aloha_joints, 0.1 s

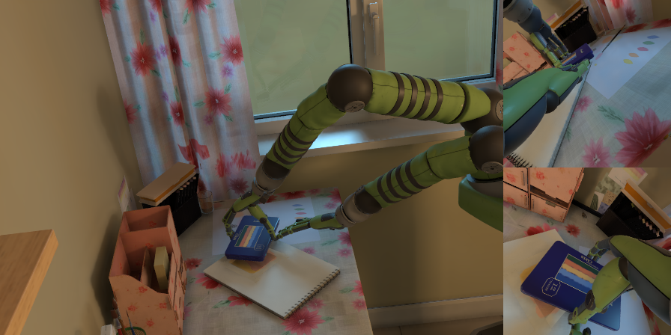R joints 7 56 -64 104 120 21 -86, 458 -717 56, -3 5 -100, 47 -88 -6, 107, tips 15 -19 143, 23 103 144, 6 104 144. L joints -59 99 15 54 -113 18 94, 352 -564 -4, 10 -18 -98, -46 86 -21, 31, tips 63 -122 85, 27 -162 112, 5 -173 120. Torso joints 507. Camera 1421 435 1125, -57 -66 -49, -70 70 -14
[-1.031, 1.736, 0.267, 0.936, -1.965, 0.319, 1.646, 0.26, 0.063, -0.122, 0.085, 0.027, -0.162, 0.112, 0.005, -0.173, 0.120, 0.121, 0.977, -1.116, 1.818, 2.093, 0.370, -1.506, 0.91, 0.015, -0.019, 0.143, 0.023, 0.103, 0.144, 0.006, 0.104, 0.144, 0.507]

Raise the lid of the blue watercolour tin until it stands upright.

[-1.042, 1.762, 0.262, 0.868, -1.846, 0.302, 1.531, 0.26, 0.062, -0.122, 0.085, 0.027, -0.162, 0.112, 0.004, -0.174, 0.119, 0.121, 0.976, -1.116, 1.819, 2.092, 0.370, -1.507, 0.78, 0.017, 0.009, 0.147, 0.022, 0.082, 0.145, 0.005, 0.093, 0.144, 0.507]
